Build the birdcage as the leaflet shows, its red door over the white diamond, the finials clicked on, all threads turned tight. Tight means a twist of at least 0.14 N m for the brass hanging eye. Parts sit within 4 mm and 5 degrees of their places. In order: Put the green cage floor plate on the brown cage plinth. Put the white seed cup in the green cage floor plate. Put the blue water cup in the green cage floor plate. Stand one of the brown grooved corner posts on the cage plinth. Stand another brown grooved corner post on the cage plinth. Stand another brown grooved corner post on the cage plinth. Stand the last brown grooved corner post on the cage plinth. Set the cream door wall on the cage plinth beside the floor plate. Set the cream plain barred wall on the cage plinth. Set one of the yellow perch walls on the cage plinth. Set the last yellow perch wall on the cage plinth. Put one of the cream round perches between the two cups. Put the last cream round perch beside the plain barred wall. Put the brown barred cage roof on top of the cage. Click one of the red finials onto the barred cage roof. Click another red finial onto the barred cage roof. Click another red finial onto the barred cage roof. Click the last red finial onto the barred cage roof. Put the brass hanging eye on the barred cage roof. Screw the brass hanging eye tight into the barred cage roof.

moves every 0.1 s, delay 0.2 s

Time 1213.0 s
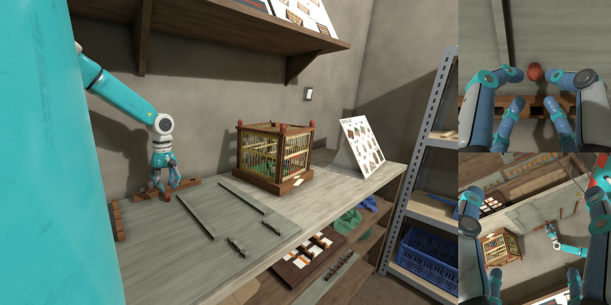C516 R588480226452576543430437533126t500427623i572500623m500572623r428500623e607482146 L445570393500600500482500402036t500525623i525500623m500475623r475500623e411474345 E555516

hold
L499505499
L499511499
L500514499
L500514499
L500513499
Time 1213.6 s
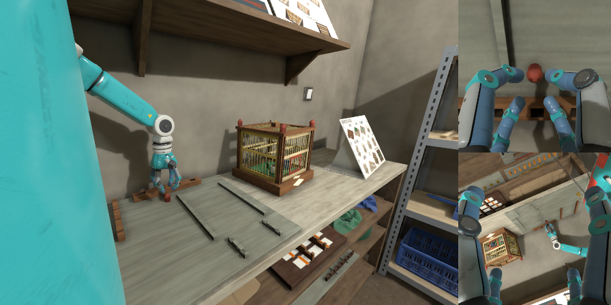C516 R588480226452576543430437533126t500427623i572500623m500572623r428500623e607482146 L445574393500600499482499402036t500525623i525500623m500475623r475500623e411477345 E555516

L499512499
L499507500
hold
hold
L500499499
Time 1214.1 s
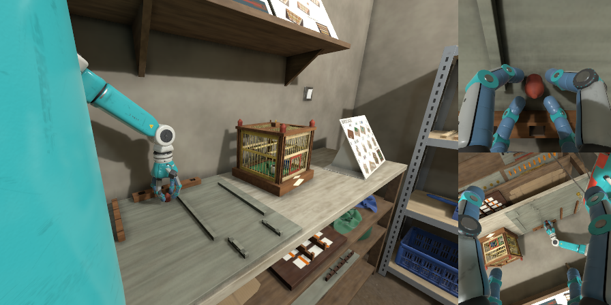C516 R588480226452576543430437533126t500427623i572500623m500572623r428500623e607482146 L445580392500600499482499402036t500525623i525500623m500475623r475500623e412481346 E555516

Lt500496500i496500500m500504500r505500500
Li495500500m500505500
Lt500496500i495500500r506500500
Lt500496500i495500500m500505500r506500500
Lt500496500i495500500m500505500r506500500
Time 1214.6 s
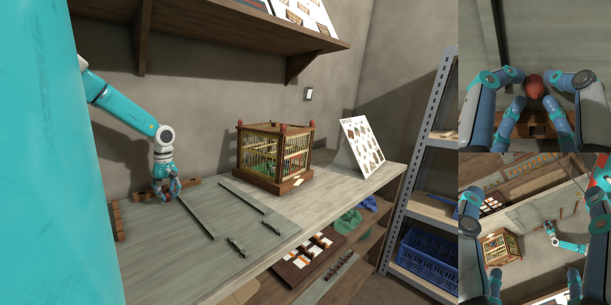C516 R588480226452576543430437533126t500427623i572500623m500572623r428500623e607482146 L445580392500600500482500402030t500521623i522500623m500478623r479500623e412481346 E555516

Lt500496500i495500500m500505500r506500500
Lt500496500i494500500m500505500r506500500
Lt500496500i499500499m500505500r501500499
Lt500496500m500500499
Lt500497498i491500496m500507497r510500496
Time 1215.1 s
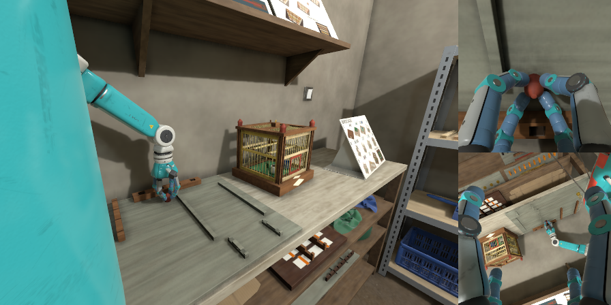C516 R588480226452576543430437533126t500427623i572500623m500572623r428500623e607482146 L445580392500600500482500402019t500516623i517500624m500484624r484500625e412481346 E555516

Lt500490494i480500490m500517490r520500490
Lt500484490i472500484m500527484r528500483
L500497500t500483489i472500482m500528482r529500481
L499490500t500484490
L499482500
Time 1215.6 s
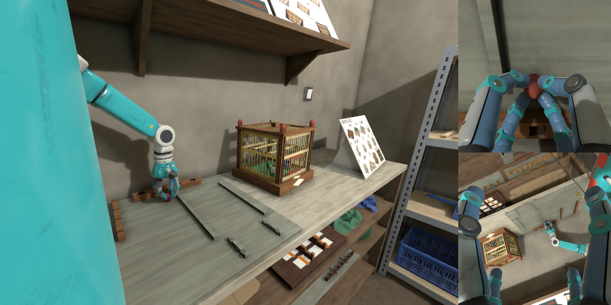C516 R588480226452576543430437533126t500427623i572500623m500572623r428500623e607482146 L445580392500600500482500402015t500514622i515500623m500485623r486500623e412481346 E555516

L499479499
L502479499500499500500
L510479500500498500500
L520478501500498500500
L530474500500497500500
